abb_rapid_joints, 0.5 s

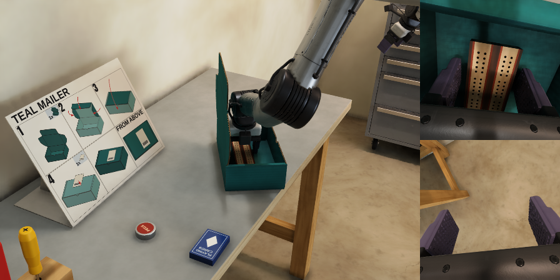R joints -33 3 61 106 49 -68 137, 102 -585 151, 47 -14 -87, -27 -96 1, 94. L joints 10 37 -59 93 32 -53 -7, 337 191 21, 14 -22 -97, -83 -56 0, 70. Torso joints 635. Base. Camera -205 1327 778, 43 -75 -50, -86 -50 1
T_ROB_R: MoveAbsJ [-33.4,3.4,60.8,106.3,49.2,-68.4,136.9], vmax, fine, tool0;
T_ROB_R: g_MoveTo 94.0;
T_ROB_L: MoveAbsJ [10.4,37.4,-58.7,92.6,32.4,-52.6,-7.4], vmax, fine, tool0;
T_ROB_L: g_MoveTo 70.3;
Set_torso [634.9];
Set_base [0.0,0.0,0.0];

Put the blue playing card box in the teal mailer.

T_ROB_L: MoveAbsJ [11.1,42.2,-58.2,103.6,33.1,-59.3,-3.2], vmax, fine, tool0;
Set_base [-0.1,-0.1,0.0];
